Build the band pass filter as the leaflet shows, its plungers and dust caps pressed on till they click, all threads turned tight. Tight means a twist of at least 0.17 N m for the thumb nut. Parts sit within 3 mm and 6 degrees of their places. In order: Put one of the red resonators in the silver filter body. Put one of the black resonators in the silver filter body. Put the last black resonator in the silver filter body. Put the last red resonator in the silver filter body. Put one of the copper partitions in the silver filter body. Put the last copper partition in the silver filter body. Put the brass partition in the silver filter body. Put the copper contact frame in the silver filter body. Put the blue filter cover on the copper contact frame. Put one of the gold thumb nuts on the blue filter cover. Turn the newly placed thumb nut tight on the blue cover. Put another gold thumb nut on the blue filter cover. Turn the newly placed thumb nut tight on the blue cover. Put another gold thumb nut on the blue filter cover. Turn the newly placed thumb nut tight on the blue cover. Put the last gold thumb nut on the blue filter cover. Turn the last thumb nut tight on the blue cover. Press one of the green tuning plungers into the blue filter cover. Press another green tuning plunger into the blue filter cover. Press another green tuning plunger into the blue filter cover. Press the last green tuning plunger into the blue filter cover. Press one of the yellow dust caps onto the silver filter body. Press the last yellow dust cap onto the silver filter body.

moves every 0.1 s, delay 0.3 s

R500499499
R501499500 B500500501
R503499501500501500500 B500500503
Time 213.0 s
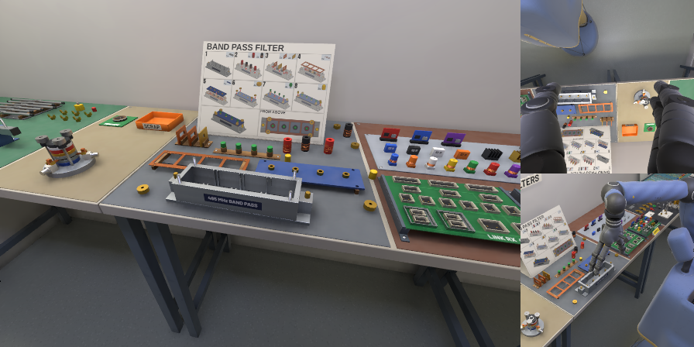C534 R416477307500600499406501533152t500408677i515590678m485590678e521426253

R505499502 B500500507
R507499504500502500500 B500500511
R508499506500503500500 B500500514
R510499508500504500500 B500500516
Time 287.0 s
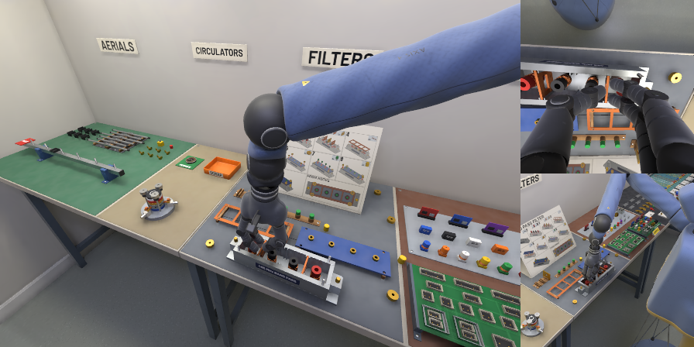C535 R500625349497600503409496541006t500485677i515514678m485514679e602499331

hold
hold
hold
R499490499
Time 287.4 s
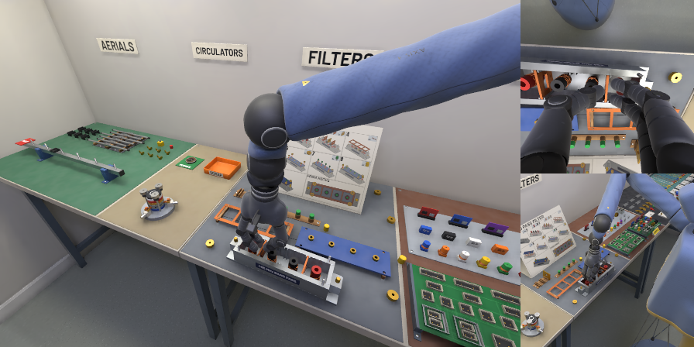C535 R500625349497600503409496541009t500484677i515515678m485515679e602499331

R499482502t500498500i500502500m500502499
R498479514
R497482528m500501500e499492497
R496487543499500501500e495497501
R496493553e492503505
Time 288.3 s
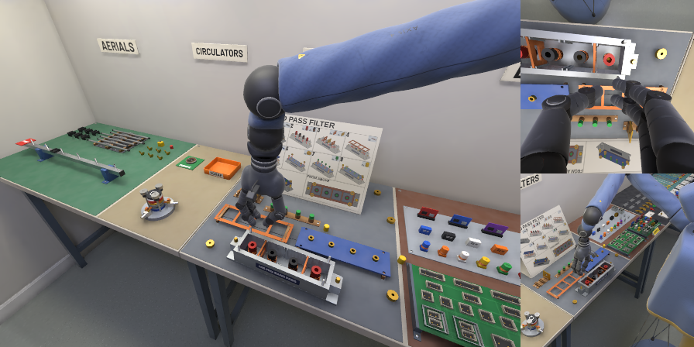C535 R499616369496600502409496541013t500482677i515517678m485517678e599496331

R495498557e477508511
R496500555501500501500e475510511
R496505550e475514512
R496510540e478515511
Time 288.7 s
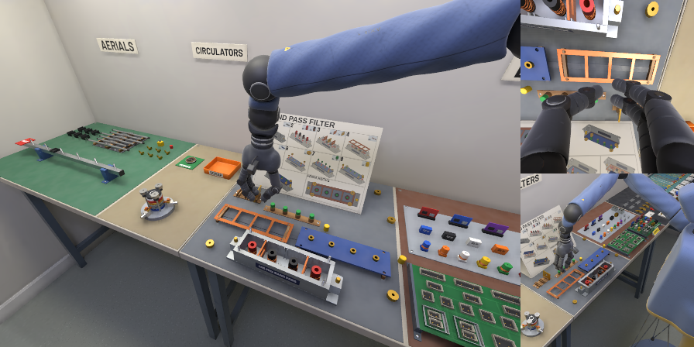C535 R498616394495600502409494540013t500482677i515517678m485517678e590499335

R497515523502500500500
R498517507
R499511499
hold
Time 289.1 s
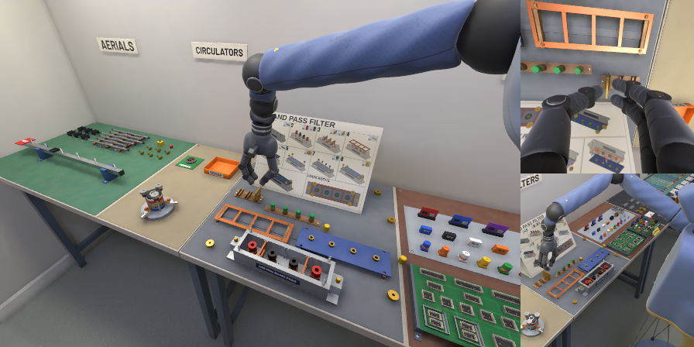C535 R497618413494600501409494540013t500482677i515517678m485517678e581504339

hold
hold
R500508499
R501516498
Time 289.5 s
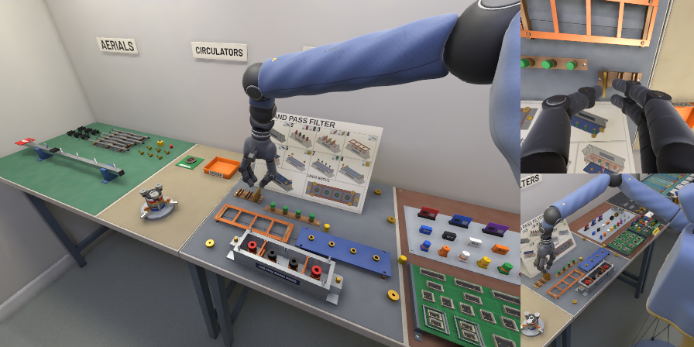C535 R497622414493600503409493540013t500482677i515517678m485517678e581506340

R500517498
R499512499
R499507499
R499504499
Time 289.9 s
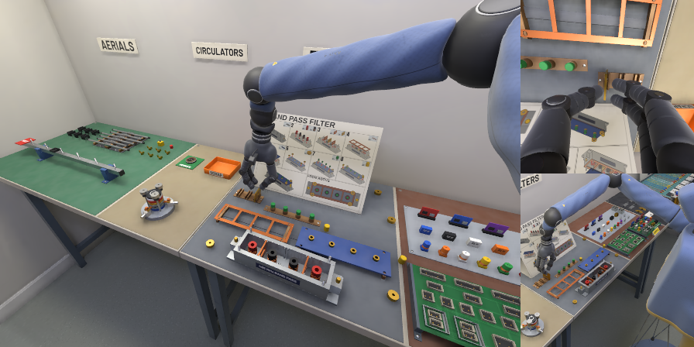C535 R497627414494600503409493540013t500482677i515517678m485517678e582509341

hold
hold
Rt500504500i500497500m500495500
Rt500505500i500496500
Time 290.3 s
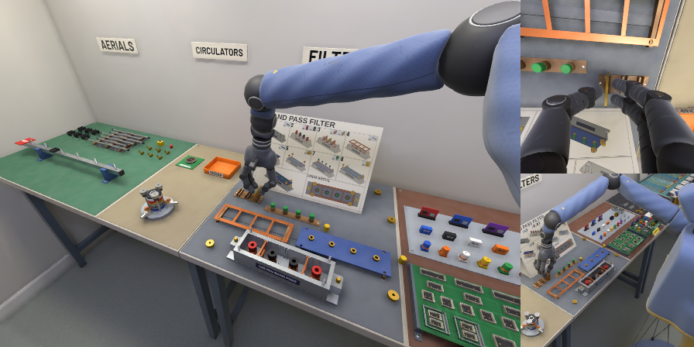C535 R497630414494600503409493540013t500482677i515517678m485517678e582511342

Rt500505500i500496500m500495500
Rt500505500i500496500m500494500
Rt500505500i500496500m500494500
Rt500500499i500496501m500499500
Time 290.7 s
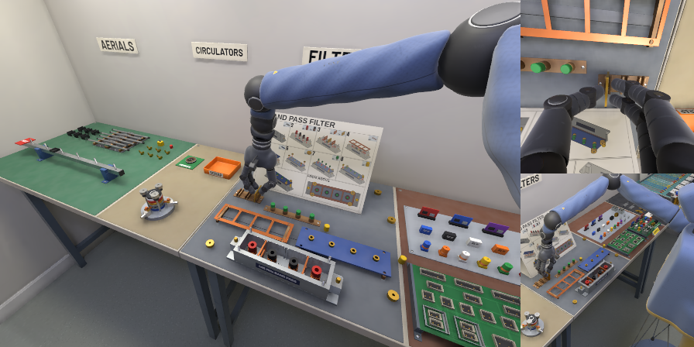C535 R497630414494600503409493540006t500485677i515514678m485513678e582511342

Rt500502499i500499500m500497499
Rt500506498i500498499m500495498
Rt500510497i500496498m500492497
Rt500512495i500493497m500490496
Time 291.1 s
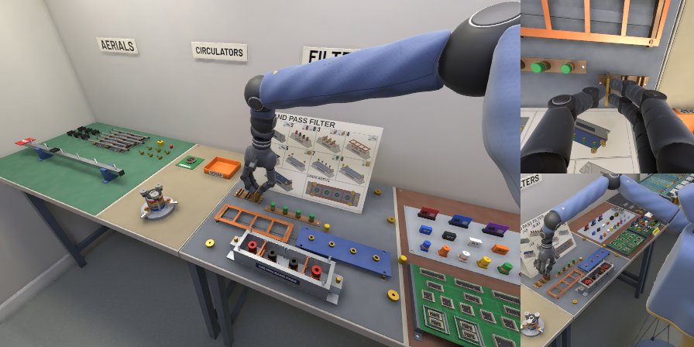C535 R497630414493600503409493540002t500487677i515511679m485511679e582511342

hold
Rt500510496
hold
Ri500493497
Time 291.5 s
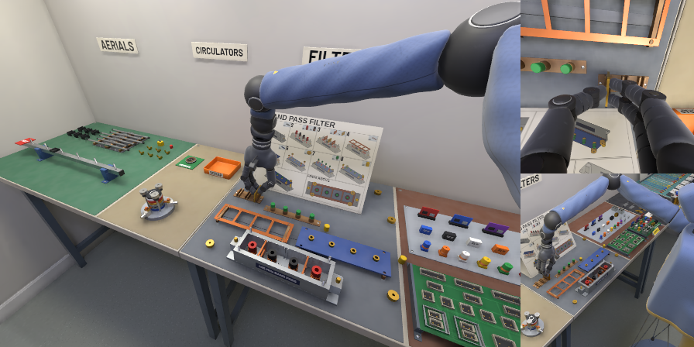C535 R497630414493600503409493540000t500489677i515511678m485511679e582511342

hold
R499498499
R499491499
R499483498e498490497
R501476494e501484494
R502473486
R506477471499500500500
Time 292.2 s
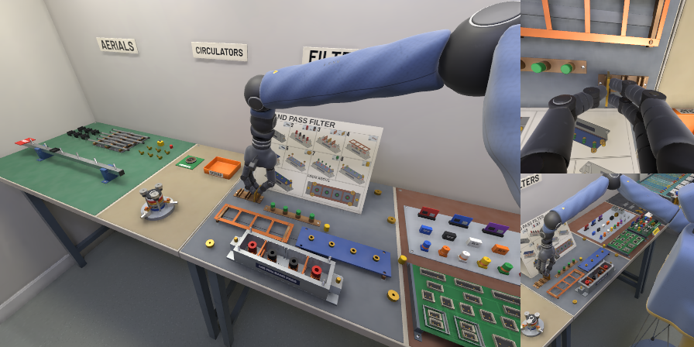C535 R497628413493600503409493540000t500489677i515511678m485510679e582508341

R510482456497500500500
R512488449496500500500e529491488
R512490447496500500500e528491487
R512492446496501499500e528493487
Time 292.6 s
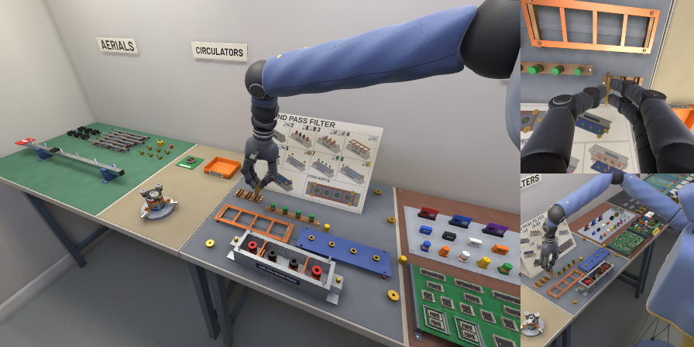C535 R499619405493600502409493540000t500489677i515511678m485510679e590501336

R512492445495501499500e528496488
R511492446495501500500e526497488
R512492446495500500500e526497487
R512492446495500500500e525497486
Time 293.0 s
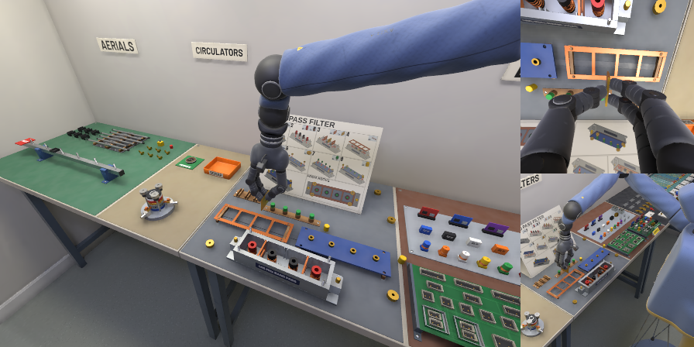C535 R505614379494600498409495541000t500489677i515511678m485510679e603497330

R512492446495501500500e524497486
R511495449496501499500
R509500454496500499500
R505508470
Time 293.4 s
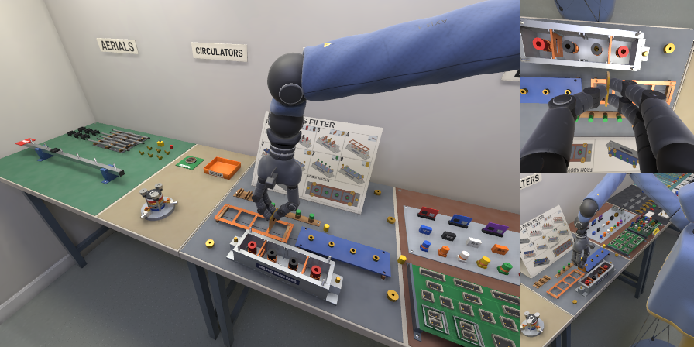C535 R510612360494600493409497542000t500489677i515511678m485510679e614495324

R502512486
R499509495498500500500
hold
hold
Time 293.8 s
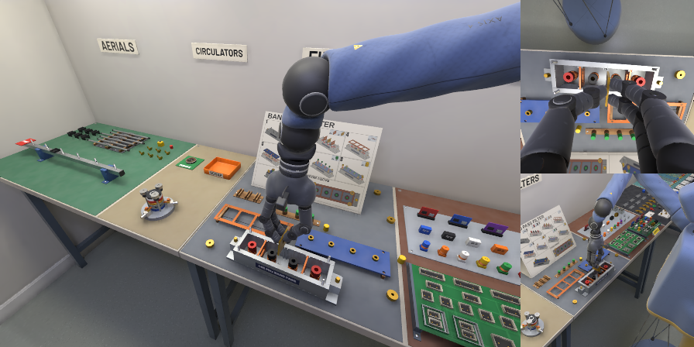C535 R514613344494599490409499542000t500489677i515511678m485510679e619497322

hold
R499502499500499501500
R500505500501498502500
R500505500501499502500
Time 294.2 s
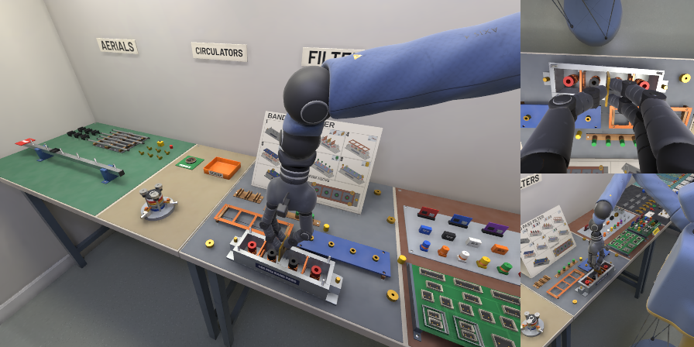C535 R514615343494599489409499542000t500489677i515511678m485510679e619498322

R499504500
R499502501t500509496i500492496
hold
R499500500503500499500
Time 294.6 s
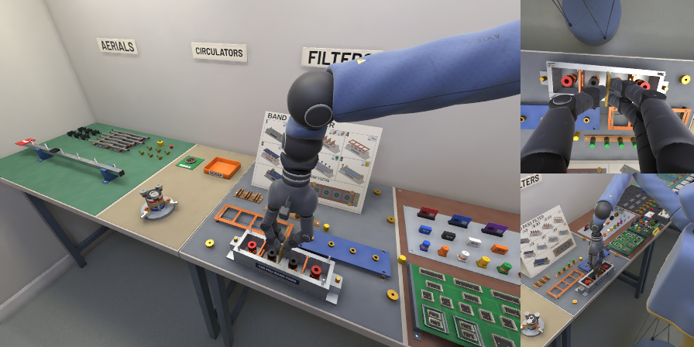C535 R514617343492599489409497541000t500489677i515511678m485510679e621500322

R499501498505500498500
R497501496507500496500e491491501
R496502495508500496500e488489501
R497503495506500497500
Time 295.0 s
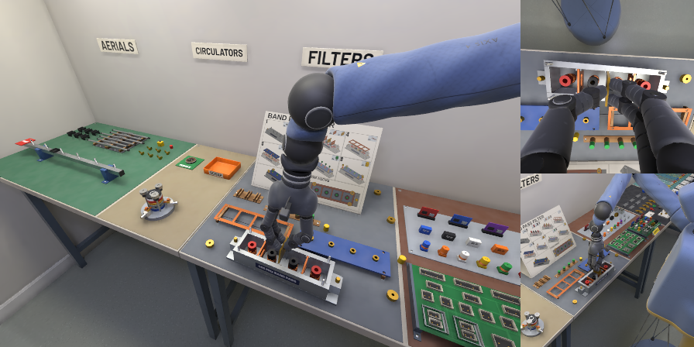C535 R514618344493599492409497541000t500489677i515511678m485510679e621500322

R499503497
R499502499
hold
hold
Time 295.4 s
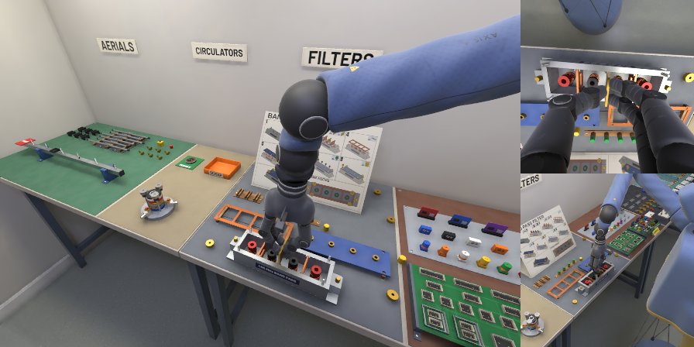C535 R514619342497600501409497541000t500489677i515511678m485510679e617497323

hold
R499502499
R499506499
R498509499
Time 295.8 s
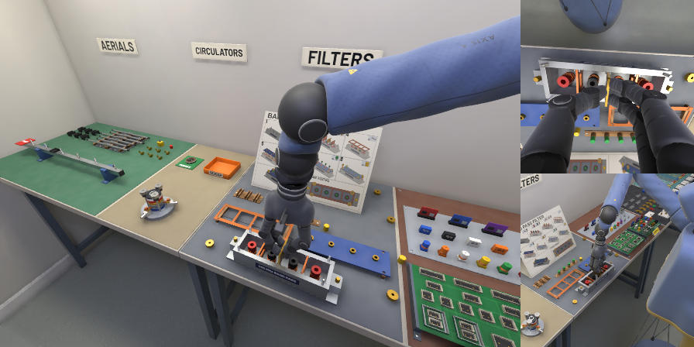C535 R514620342497600501409497541000t500489677i515511678m485510679e616497323

R498509499
R498508499
R498505499t500507497i500494497m500493497
Rt500502499i500498499m500498499
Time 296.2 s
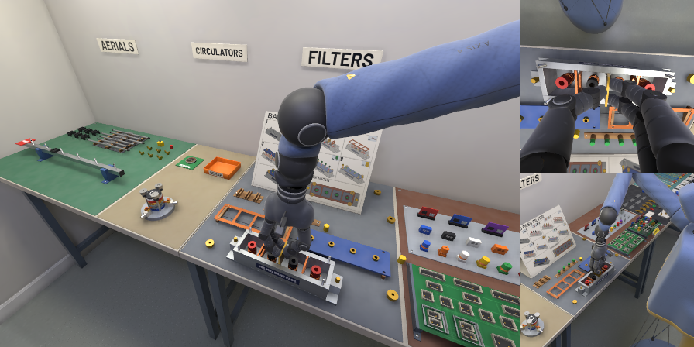C535 R514623342497600501409497541000t500489677i515511678m485510679e616499325

R499500499t500499500i500501500m500501500
R499499499t500498500i500502500m500502500
Rt500497500i500503500m500503500
Rt500496500i500504500m500504500
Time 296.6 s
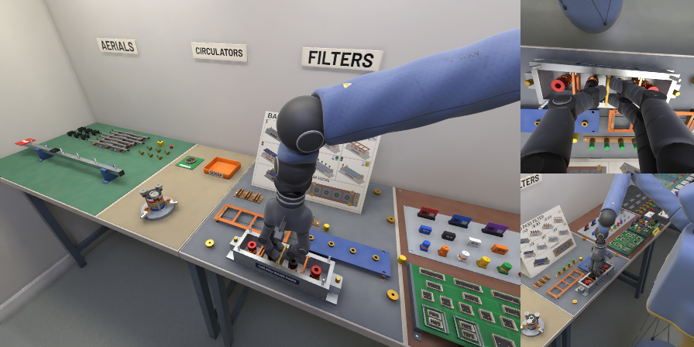C535 R513625342497600501409497541001t500488677i515512678m485511679e616501326

Ri500502500m500504500
Rm500503499
Rm500501499
hold
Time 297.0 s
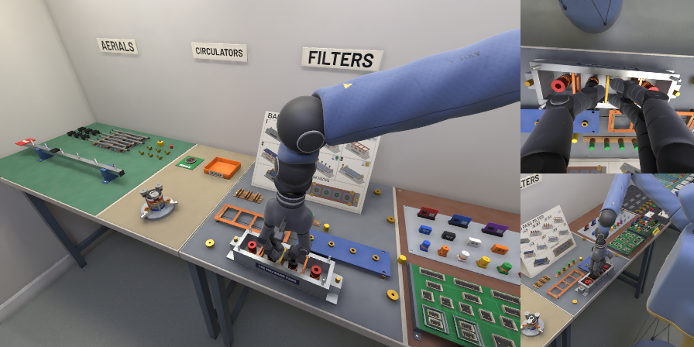C535 R514625342497600501409497541008t500484677i515515678m485514679e616501326

hold
R499493499
R499485499
R498479499
R498478499e503485491
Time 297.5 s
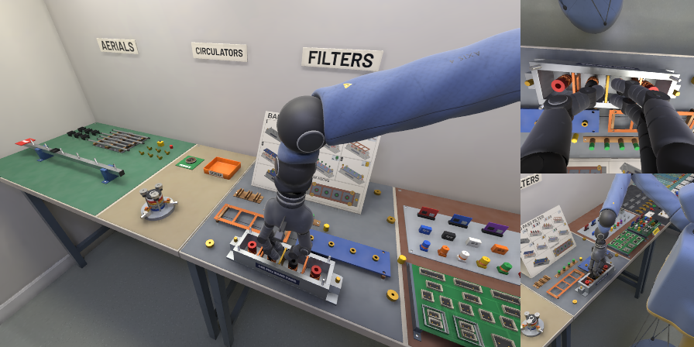C535 R514625342497600501409497541010t500483677i515515678m485516678e616500325

R499481500
R499485500
R499492500
R499496499
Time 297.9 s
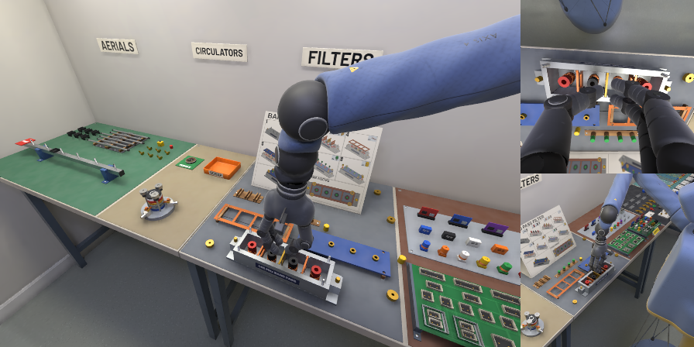C535 R513617342497600501409497541010t500483677i515515678m485516678e617494322

hold
hold
Ri500501500
Rt500489504i500511504m500511504
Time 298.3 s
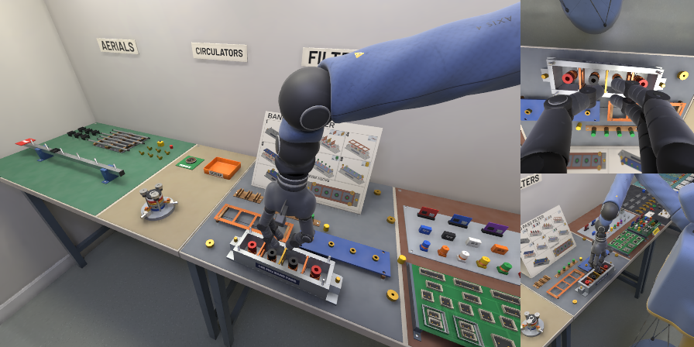C535 R514614342497600501409497541010t500483677i515515678m485516678e617493321

Rt500465507i500535507m500535507
Rt500444504i500558504m500553504
Rt500439495i500560496m500561496
Rt500460493i500542493m500543493
Rt500479494
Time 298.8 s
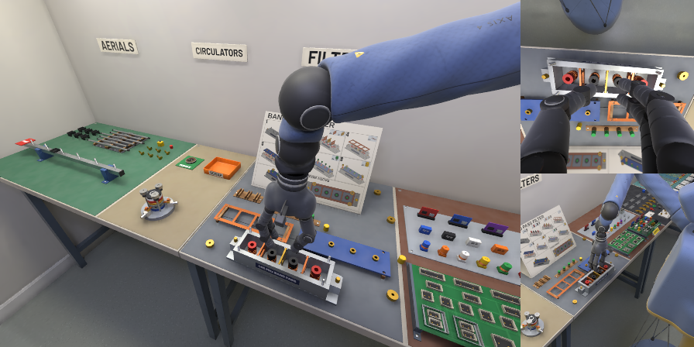C535 R514614342497600501409497541076t500450684i515549685m485548685e617493321

hold
Ri500502499
Rt500503499i500496499m500497499
R498500501t500512500i500488500m500489500
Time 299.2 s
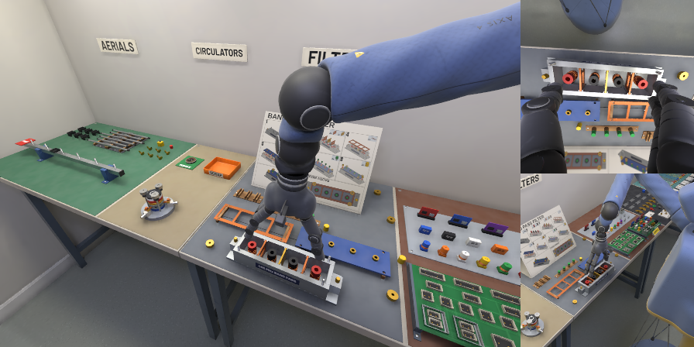C535 R514614342497600501409497541152t500409677i515590679m485590679e617493321

R497500503m500489500
R496500505t500510499i500489499m500489499
R495501506t500507499i500490499m500490499
R494502508t500506500i500489500m500489500
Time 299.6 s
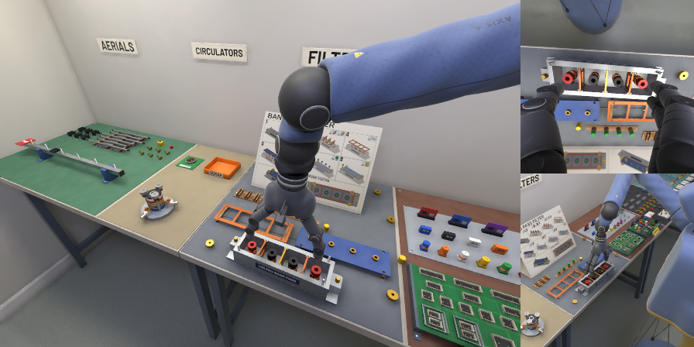C535 R513614343497600501409497541139t500418677i515580679m485580679e616493321

R493502511t500506500i500488500m500488500
R492502513500499499500t500507500i500488500m500487500
R491503515t500508500i500488500m500488500
R490503516t500508500i500488500m500488500
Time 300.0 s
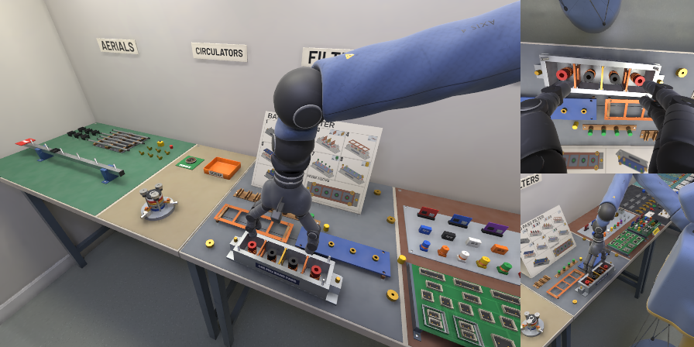C535 R511615347497600501409497541117t500427677i515566678m485566678e614494323

R490504517t500508500i500488500m500488500
R490504518t500509500i500488495m500488495
R490504519t500510500i500488489m500488489e487503507
R490504518t500510500i500487483m500487483
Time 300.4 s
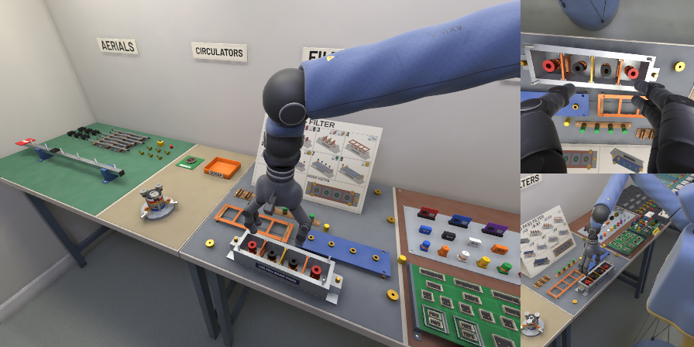C535 R508617354498600500408498540092t500437677i515551678m485551678e609496327

R489503518500500499500t500509499i500489487m500489487
R490503518t500511492i500490493m500490493
R489504518t500512487i500490498m500490498
R490504518t500513484i500488500m500488500
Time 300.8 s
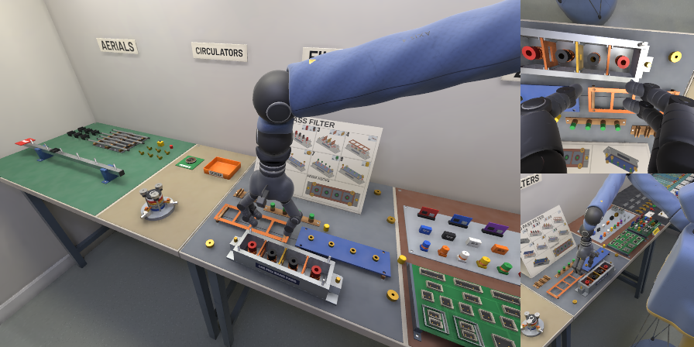C535 R504619363499600499408499540060t500450676i515533661m485533661e603497330

R490504517t500512489i500489500m500489500
R490504518t500509495i500495500m500495500
R490504518t500506499i500496500m500496500
R489505518501500499500t500505500
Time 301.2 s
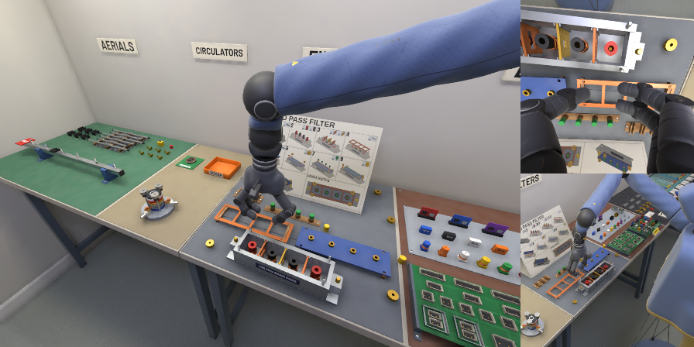C535 R500621370499600499408499540033t500466660i515521660m485521660e597499333

R490506517t500505500e484504507
R491507515t500507500e487504506
R493508512t500507500
R494509509t500506500
